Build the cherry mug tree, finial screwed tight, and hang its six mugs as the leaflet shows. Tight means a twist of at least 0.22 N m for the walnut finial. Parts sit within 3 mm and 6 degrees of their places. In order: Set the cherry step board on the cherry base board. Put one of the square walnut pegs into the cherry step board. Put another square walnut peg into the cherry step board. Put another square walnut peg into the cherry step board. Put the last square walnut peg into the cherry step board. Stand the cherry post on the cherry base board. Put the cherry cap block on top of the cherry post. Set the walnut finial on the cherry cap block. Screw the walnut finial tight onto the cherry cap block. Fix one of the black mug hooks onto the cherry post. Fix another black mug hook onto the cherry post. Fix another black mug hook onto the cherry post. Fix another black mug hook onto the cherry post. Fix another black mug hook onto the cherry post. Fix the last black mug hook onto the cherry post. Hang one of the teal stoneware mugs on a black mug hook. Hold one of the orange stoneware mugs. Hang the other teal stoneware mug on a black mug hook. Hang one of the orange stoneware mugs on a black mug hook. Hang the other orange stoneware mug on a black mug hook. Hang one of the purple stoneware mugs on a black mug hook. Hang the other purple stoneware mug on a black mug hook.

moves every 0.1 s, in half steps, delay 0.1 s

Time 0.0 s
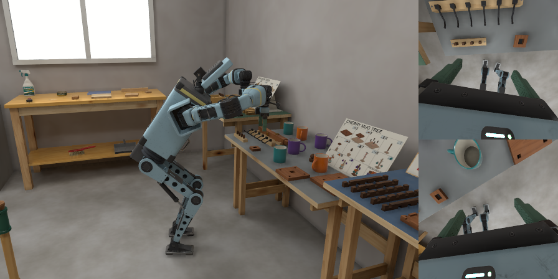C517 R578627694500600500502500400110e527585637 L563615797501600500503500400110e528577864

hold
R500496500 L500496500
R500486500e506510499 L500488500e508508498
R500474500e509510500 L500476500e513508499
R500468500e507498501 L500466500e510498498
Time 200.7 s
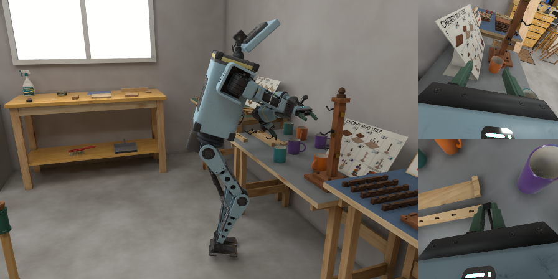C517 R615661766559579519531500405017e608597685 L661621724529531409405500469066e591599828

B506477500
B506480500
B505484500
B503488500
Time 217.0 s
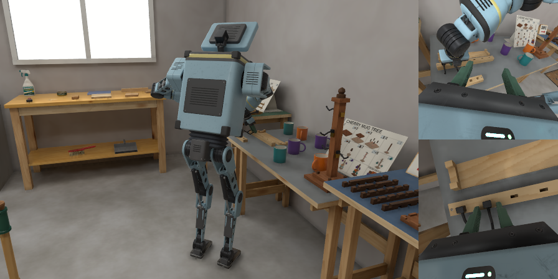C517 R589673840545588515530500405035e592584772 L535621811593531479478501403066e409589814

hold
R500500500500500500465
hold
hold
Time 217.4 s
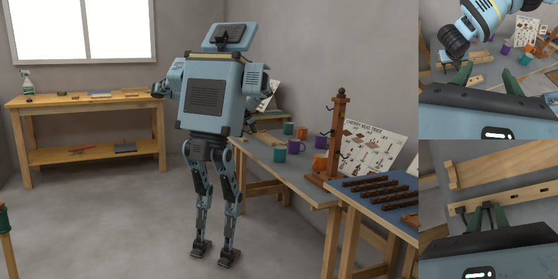C517 R589674840545588515531501405018e592584772 L535621811593531479478501403066e409589814

hold
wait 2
R500484500
R500466500
R500446500
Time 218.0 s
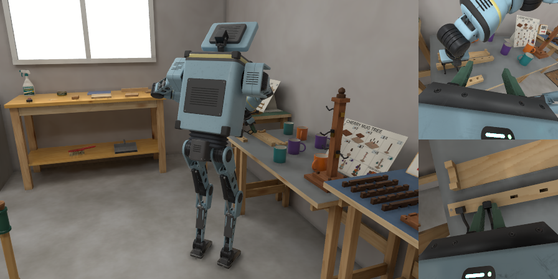C517 R589671840545588515531501405017e594582772 L535621811593531479478501403066e409589814

R500436500
R501442502
R502454499
R502446499498500501500e516458501
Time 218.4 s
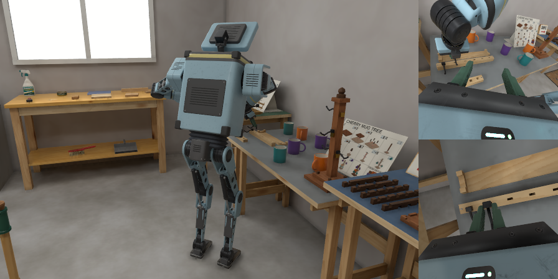C517 R589659840545588515531501405017e599573772 L535621811593531479478501403066e409589814

R502432499
R500438500
R500458500
R500476500
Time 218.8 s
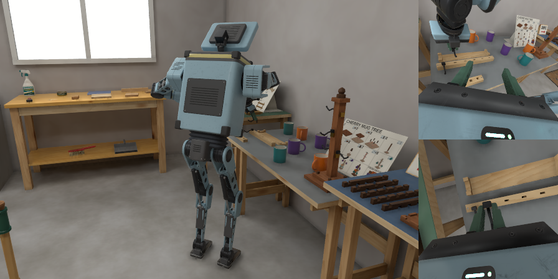C517 R590646840544588515531500405017e603565772 L535621811593531479478501403066e409589814

hold
hold
hold
B499499497
B497496489
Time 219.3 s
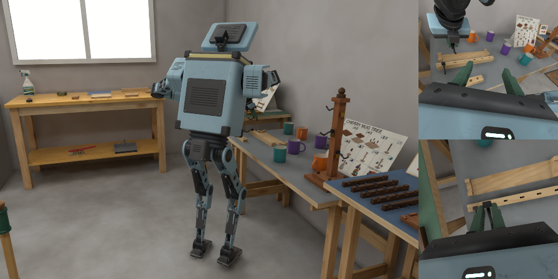C517 R590644840545588514531500405017e603564772 L535621811593531479477501403066e409589814

B493492478
B489488467
B485485456
B482482447
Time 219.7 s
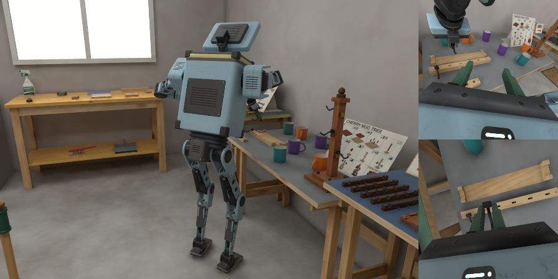C517 R601645828546588511523500403017e610564756 L544621804591531471470501405066e421589817

B479479439
B476477432
B475476428
B474475425
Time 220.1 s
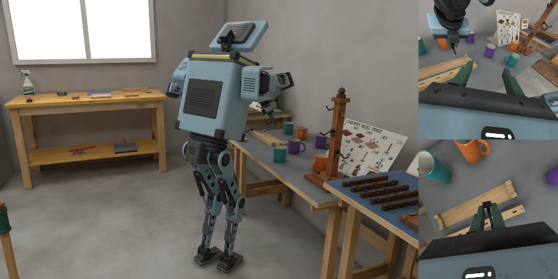C517 R624645795547588502504500400017e620564721 L563621783583531454452500412066e447589820

B473474423
B473474423
B474475425
B476477430
